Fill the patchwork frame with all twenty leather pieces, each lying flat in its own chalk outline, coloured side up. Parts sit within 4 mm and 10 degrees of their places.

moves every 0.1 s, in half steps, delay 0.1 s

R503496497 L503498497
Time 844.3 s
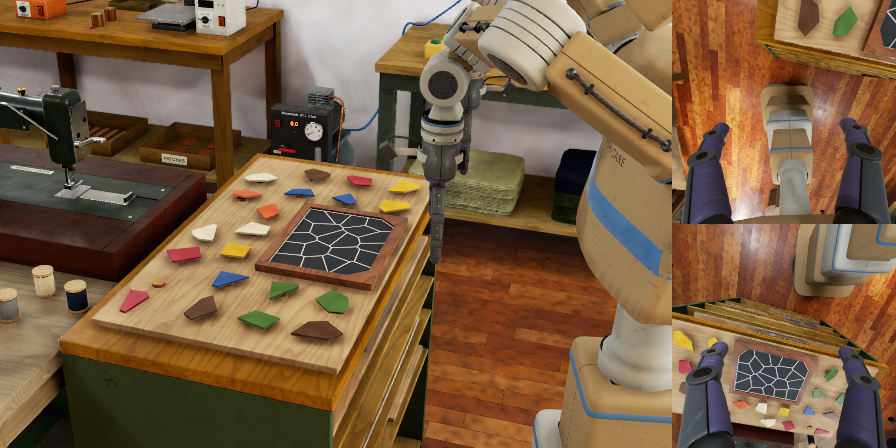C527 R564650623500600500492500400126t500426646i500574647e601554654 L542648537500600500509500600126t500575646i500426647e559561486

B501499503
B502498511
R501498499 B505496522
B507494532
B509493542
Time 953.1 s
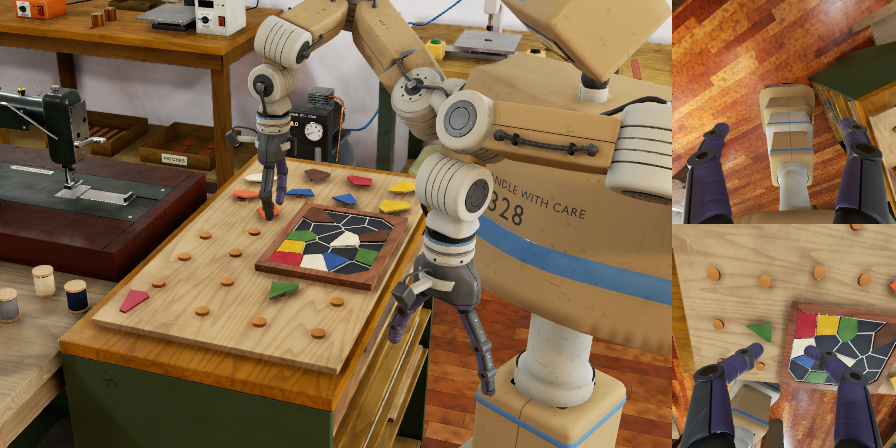C527 R477670605500600500522500598047t500468646i500532646e513585642 L538657471500600500429500571126t500575646i500426647e586580448

R503458500e497456497 L504458498e499462504
R503458500e497454497 L506460500e497462503
R503456500e498452496 L504458501e497462503
R504458501e497454497 L503458500e496462504
R506456500e498452496 L503458500e496462504
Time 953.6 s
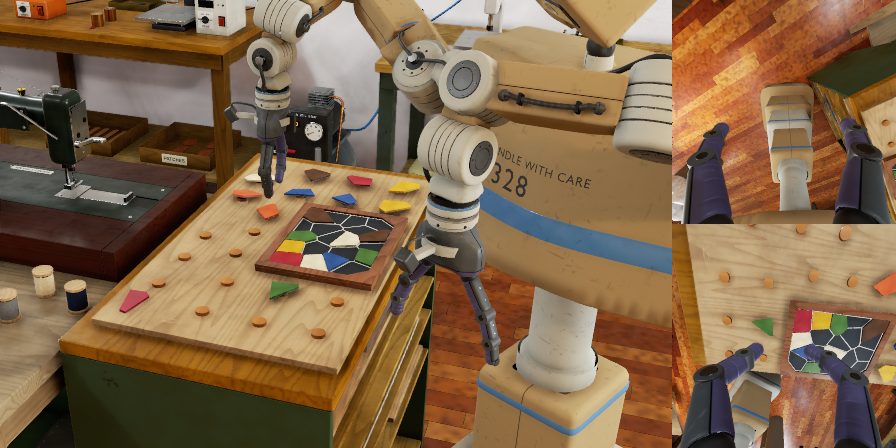C527 R477658605500600500522500598047t500468646i500532646e513569641 L538645471500600500429500571126t500575646i500426647e586567448

R504456498e497450494 L503458500e496462504
R503462500e494452495 L504462501e496464502
R503470500e493458496 L504472501e494470500
Re494476495 L503486500
hold
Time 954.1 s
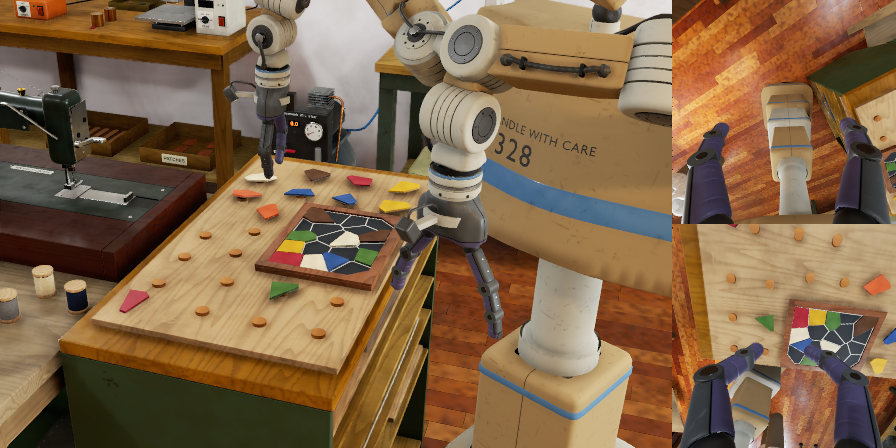C527 R477650605500600500522500598047t500468646i500532647e513558640 L538638471500600500429500571126t500575646i500426647e585559447

hold
hold
L506496500
hold
R503494500 L503500500
L503504500
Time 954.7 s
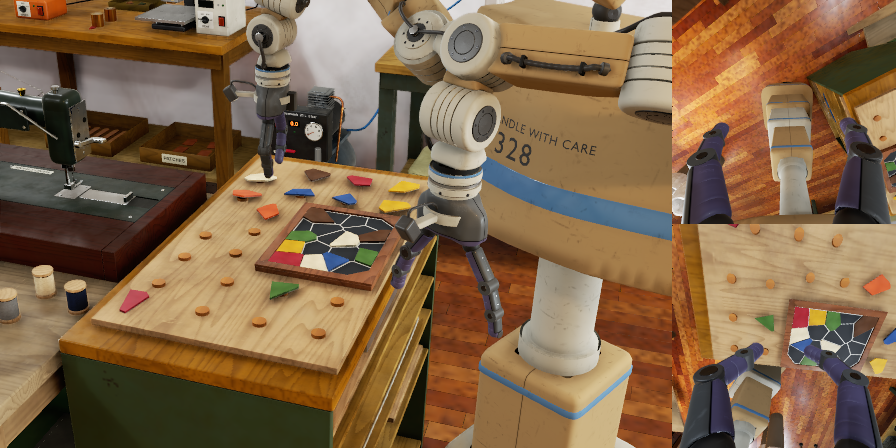C527 R477650605500600500522500598047t500468646i500532647e513557640 L538638471500600500429500571126t500575646i500426647e585559447

Re503508497 L504510501e497518503
Re506514497 L506518500e497526503
Re508516497 L506524500e497530503
Re510516495 L504526498e497532503
Re511518494 L503532500e497536503
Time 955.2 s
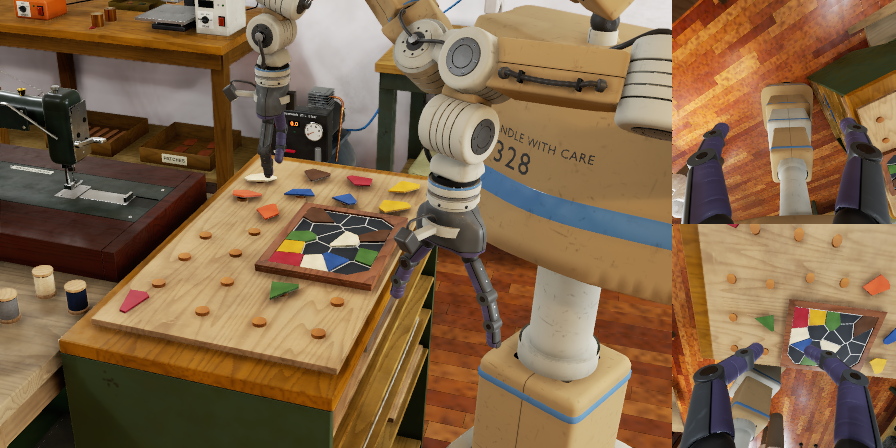C527 R477650605499600500522500598047t500468646i500532647e516560639 L538643471500600500429500571126t500575646i500426647e585566447

R503494500e512520493 L503536500e497540503
Re512522493 L504538501e497544503
Re512524493 L506538500e497544503
Re511522491 L503538500e497542503
Re511520488 L503540500e496544502
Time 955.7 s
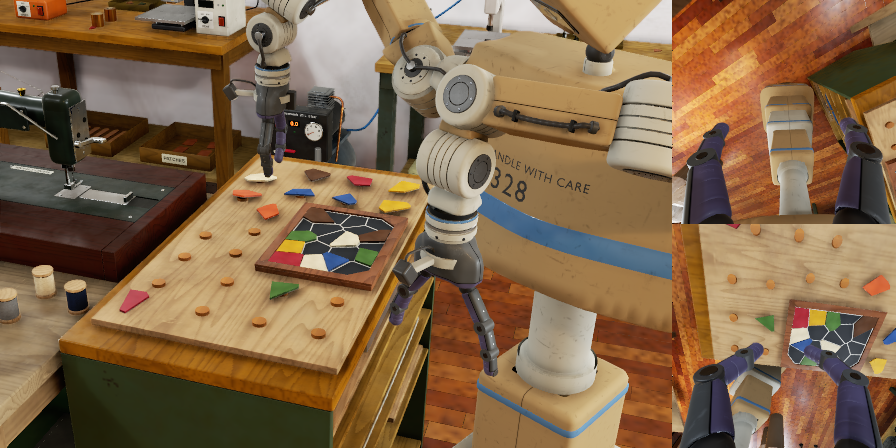C527 R477649605499600500522500598047t500468646i500532647e519565638 L538652471500600500429500571126t500575646i500426647e585575447

R504498501e511520488 L503538500e496544502
Re509520487 L504534501e496540502
R503498500e508518488 L504530501e497536503
Re504514490 L503526500e497530503
Re503512491 L504520498e497524503
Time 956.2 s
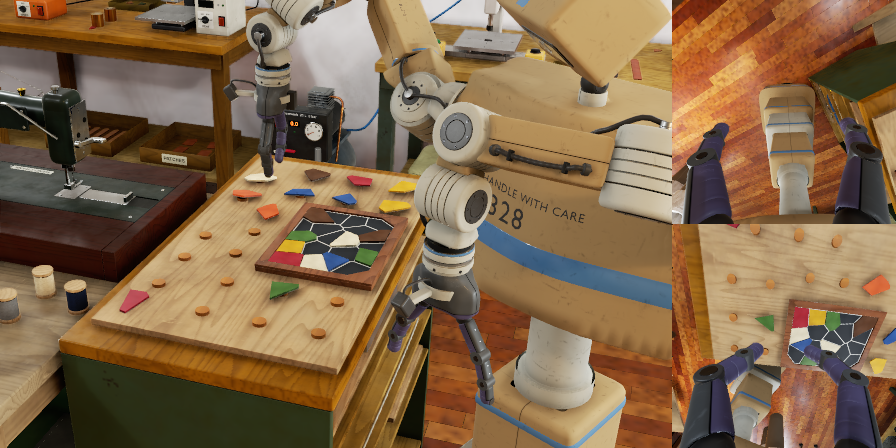C527 R477650605499600500522500598047t500468646i500532646e523570635 L538663471500600500429500571126t500575646i500426647e584586447

L504514498e499516501
L504508501e497512503
hold
L503500500
hold
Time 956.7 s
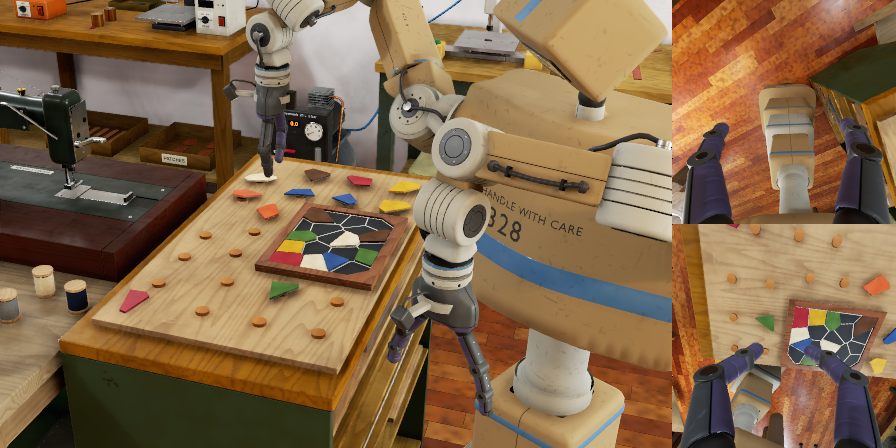C527 R477649605500600500522500598047t500468646i500532647e524572634 L538666471500600500429500571126t500575646i500426647e584589446

hold
hold
R503500500 L504496501
Re492496503 L504488501e497490503
Re489490506 L504478501e497480503
Re486488509 L503470500e497472503
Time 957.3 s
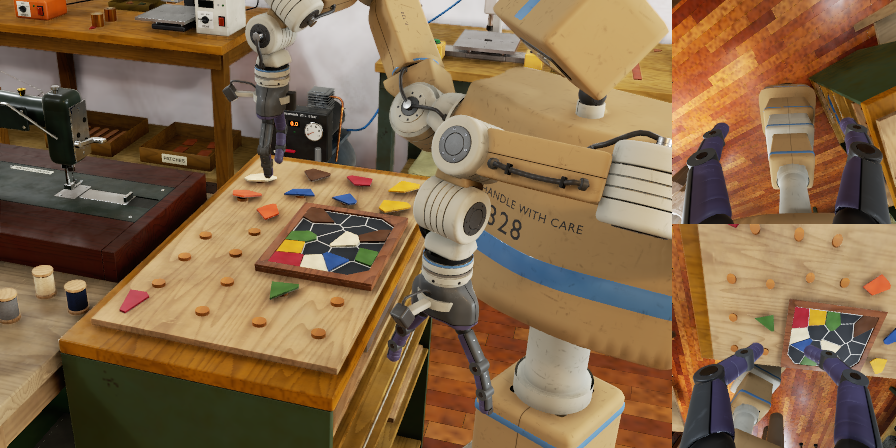C527 R477650605500600500522500598047t500468646i500532647e524571634 L538664471500600500429500571126t500575646i500426647e584587446

Re483486512 L504466498e499468504
Re482484510 L504464498e499466504
Re483482509 L503464500e497466503
Re485484508 L503468500e497470503
R504496498e486488506 L504472501e499474504
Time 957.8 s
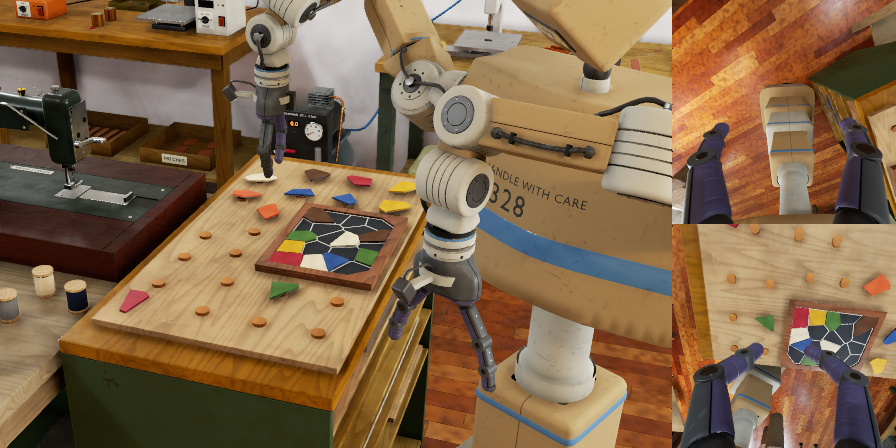C527 R477650605500600500522500598047t500468646i500532647e521567637 L538656471500600500429500571126t500575646i500426647e584580447

Re490492505 L504478501e499482504
hold
hold
hold
L504496498
R504496501
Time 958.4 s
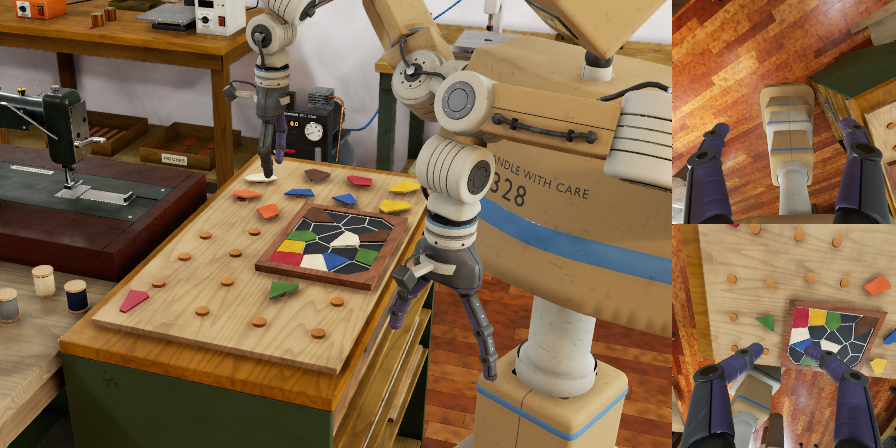C527 R477650605500600500522500598047t500468646i500532647e519565638 L538653471500600500429500571126t500575646i500426647e584576447

hold
Rt500497501i500504501
Rt500486503i500515503
Rt500473503i500527503
Rt500464499i500531500
Ri500529497
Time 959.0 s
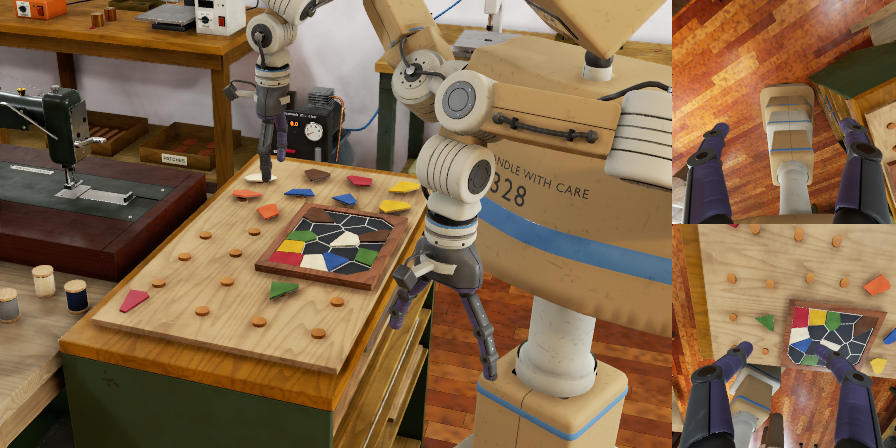C527 R477650605500600500522500598097t500442650i500555650e519565638 L538653471500600500429500571126t500575646i500426647e585576447

hold
Rt500492498i500510498
hold
Rt500497499
Rt500501500
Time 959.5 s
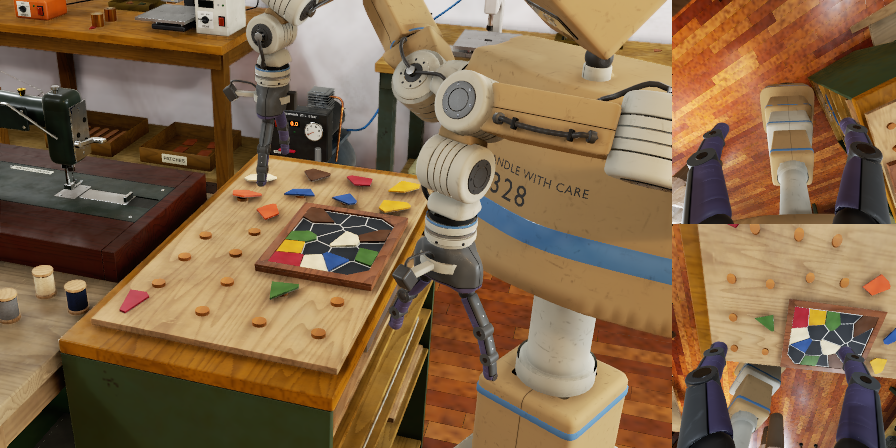C527 R477650605500600500522500598126t500424646i500574647e519565638 L538653471500600500429500571126t500575646i500426647e585576447

Re498490493
Re504476484
R503498500t500503500i500496500e505470480
R503514500500504500500t500512500i500488500e491496495
R501536499500512500500t500512500e476522508
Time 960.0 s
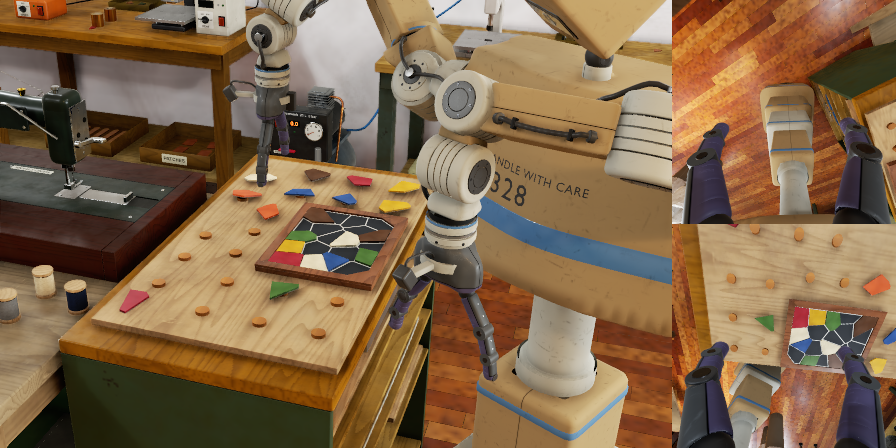C527 R477651605500600500523500597123t500430646i500569647e520562635 L538653471500600500429500571126t500575646i500426647e584576447

R494564497500520500500t500510499i500490499
R487584496500528500500t500507500i500490500
R483590492499532501500t500506500i500489500e439546498
R478588491500536503500t500505500i500488500
R474576490501536501500t500506500i500489500
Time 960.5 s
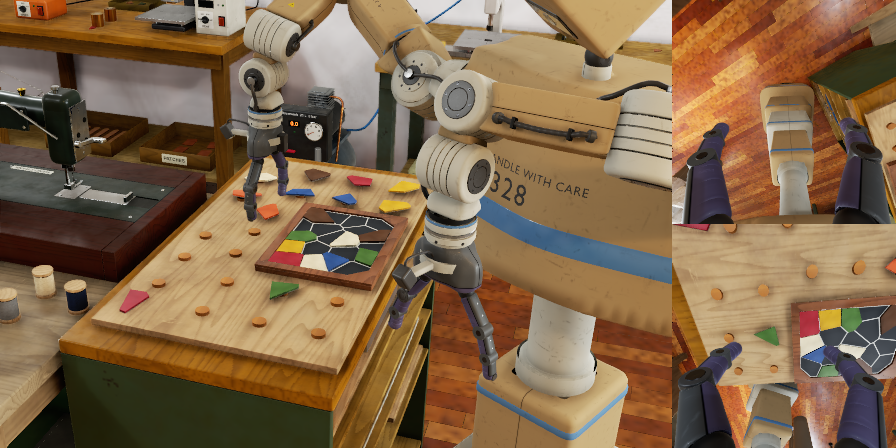C527 R474670604501600500544500590094t500443646i500554647e509571636 L538653471500600500429500571126t500575646i500426647e584576447

R470566488501536501500t500507500i500489495
R466556487500536503500t500508500i500488490
R464546486500536503500t500508500i500487485
R461540486500538503500t500508497i500489488
R458532483499538501500t500508493i500490493
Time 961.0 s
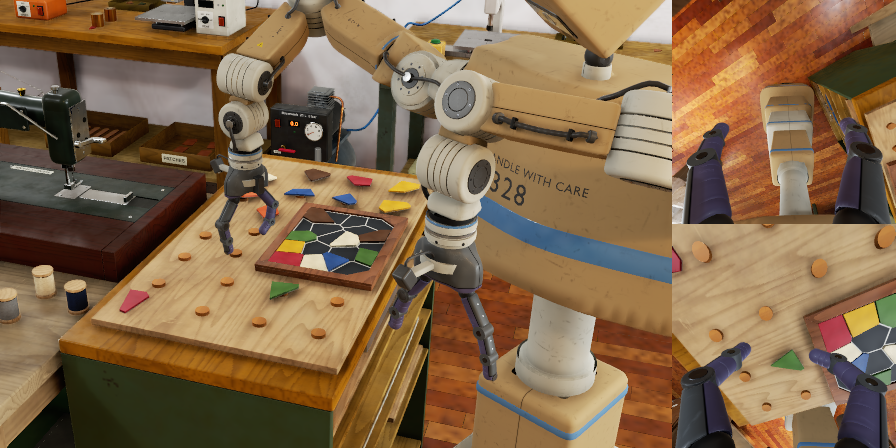C527 R464687601500600500571500571063t500454646i500534635e496585634 L538653471500600500429500571126t500575646i500426647e585576446

R454526482499536501500t500508490i500497497
R453522483501536501500t500511487i500496499
R451518482501536501500t500511490
R450514480501536501500t500509494
R451512482501534501500t500502501
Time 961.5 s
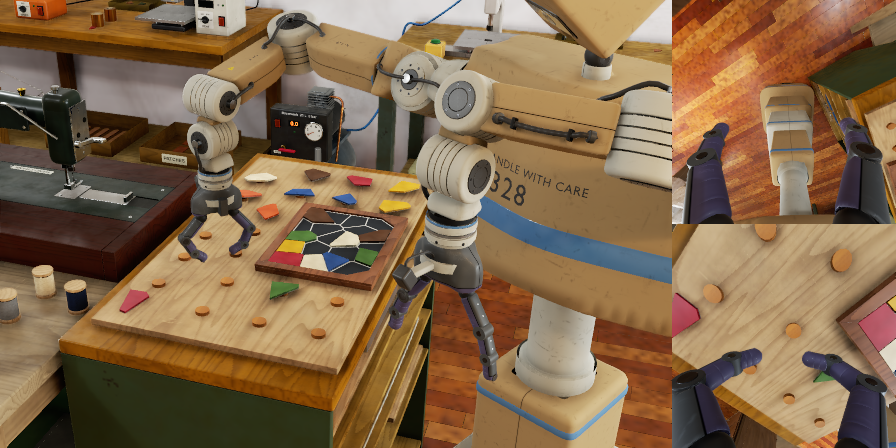C527 R451694596500600500590500543040t500470631i500527630e488601630 L538653471500600500429500571126t500575646i500426647e585576446

R454510482500532500500t500496505i500495499e470560459
R453510480500532500500t500498500i500499500e469536451
R444508478500534503500t500501497e467522444
R440508476502536504500i500502500e460518432
R438508478501536501500e461512419
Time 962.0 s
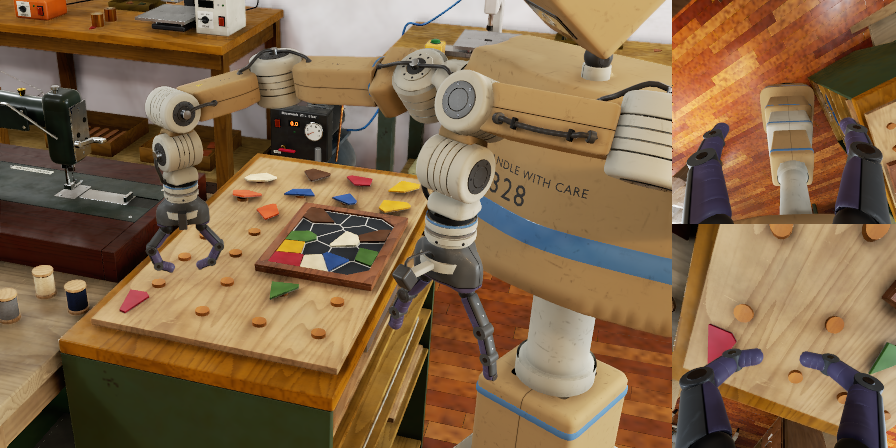C527 R436698590501600499599499513038t500470631i500525630e480614618 L538653471500600500429500571126t500575646i500426647e585576446

R441508478501532501500t500503500e465510412
R450508480501528501500e470504409
R457512484501526501500t500502500
R468516484500522503500e479508390
R481516488500518503500e490510403
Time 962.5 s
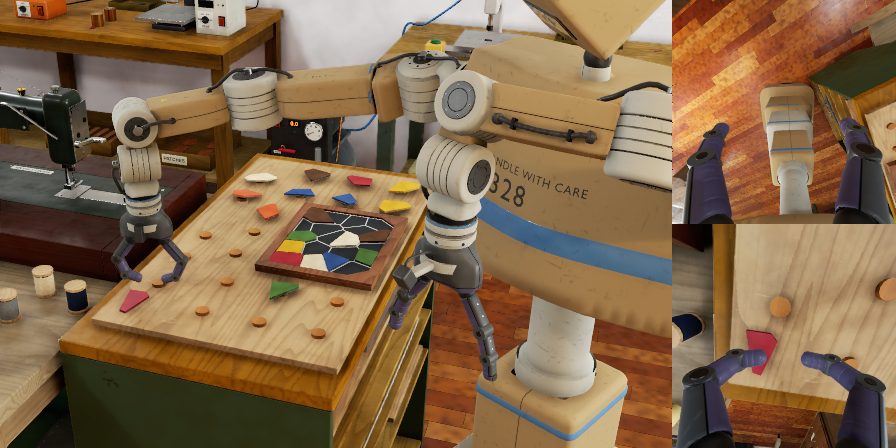C527 R421703585502600499599498483036t500473630i500526630e471617590 L538653471500600500429500571126t500575646i500426647e585576446

R479500494502512504500e496508422 L504498501
R473488497503508506500
R479494496502508504500
R491502497500510500500
R496504499501510499500
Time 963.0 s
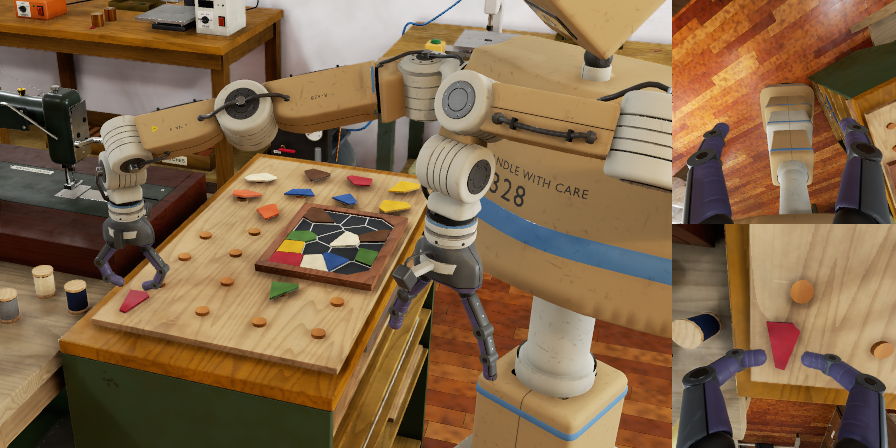C527 R414703583499600500597501475036t500473630i500526630e470618578 L538653471500600500429500571126t500575646i500426647e585576447

R496502499
R501500499500502500500
hold
hold
R509494503
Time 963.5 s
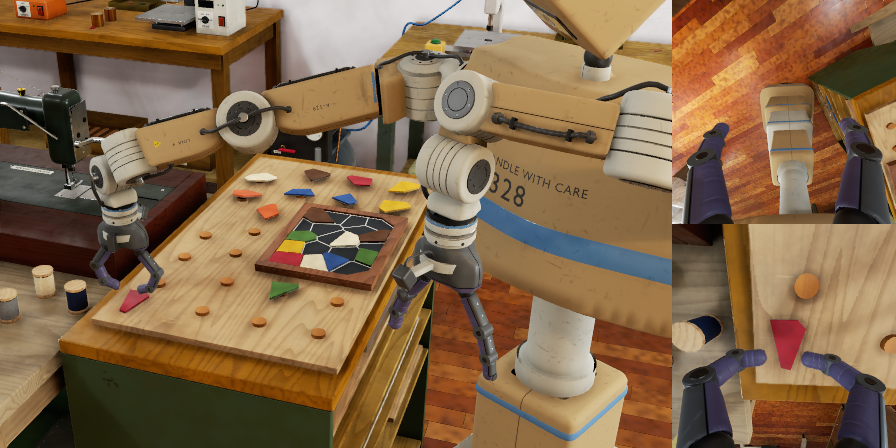C527 R413704582500600500596500471036t500473630i500526630e471620577 L538653471500600500429500571126t500575646i500426647e585576447

hold
hold
hold
hold
R513510501
R517524502
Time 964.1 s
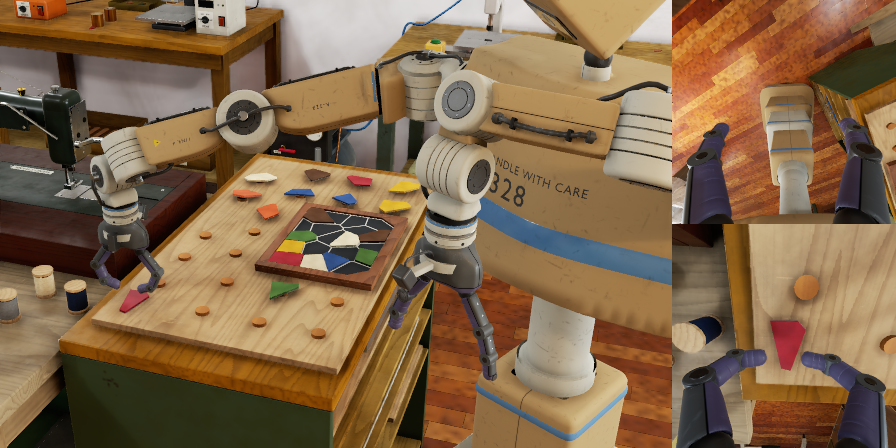C527 R413705582500600500596500471036t500473630i500526630e471620577 L538653471500600500429500571126t500575646i500426647e585576447

R514524502
R510516501
R508506500
hold
hold
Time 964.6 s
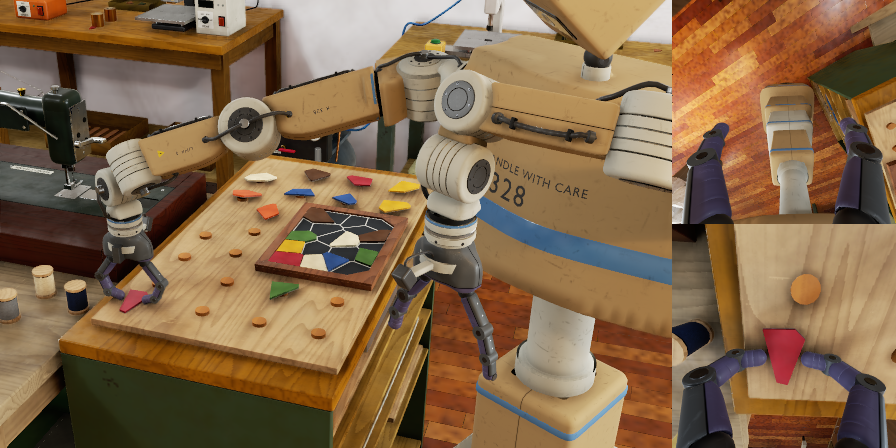C527 R414710582500600500596500471036t500473630i500526630e471623577 L538653471500600500429500571126t500575646i500426647e585576447

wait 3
R511494500
R513492501
hold
hold
Rt500502500i500498501
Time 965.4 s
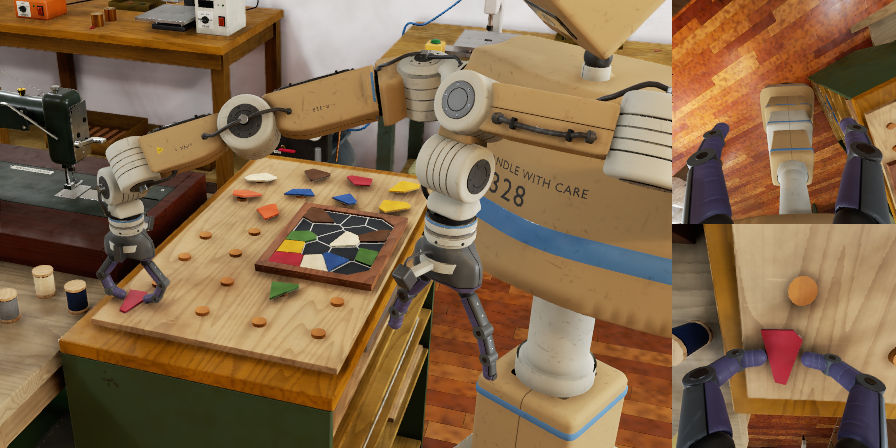C527 R415710583500600500596500471036t500473630i500526630e471622578 L538653471500600500429500571126t500575646i500426647e585576447

R507496498t500504500i500496501
Rt500504500i500495500
Rt500504500i500495500
R507496501i500495500
Rt500499499i500498499
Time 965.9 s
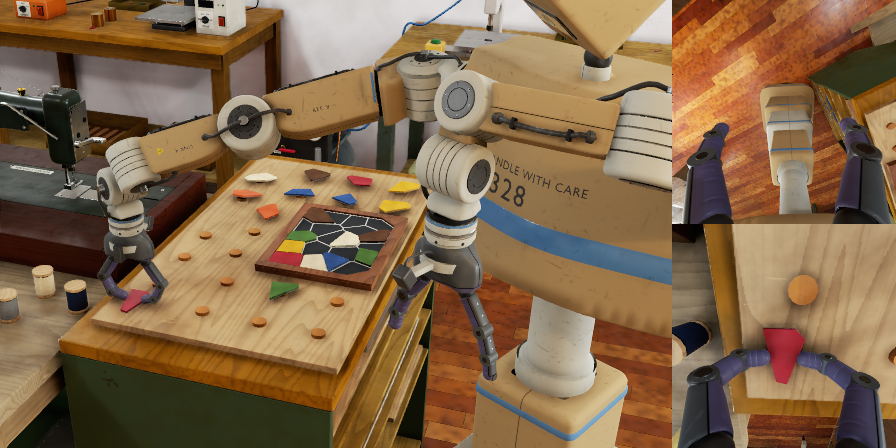C527 R415710582500600500596500471028t500477630i500522631e471623577 L538653471500600500429500571126t500575646i500426647e585576447

Rt500499499i500497498
Rt500501499i500496498
R508496500i500497499
Rt500503499
hold
